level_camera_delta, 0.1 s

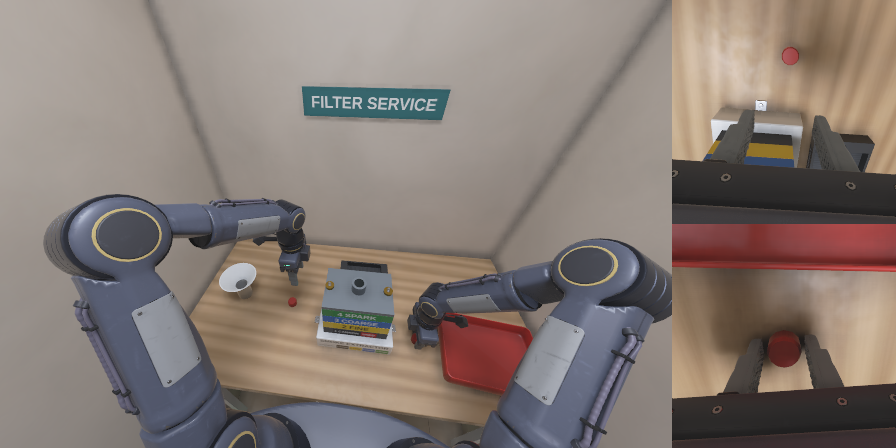R 260 742 309, 1 100 0, -12 0 -99, 39. L -119 560 425, 0 100 1, 12 -1 99, 55. Base. Camera 1539, 0 65 76, 100 0 0

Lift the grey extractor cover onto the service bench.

R500500500 L532465489500500500500 B500500500
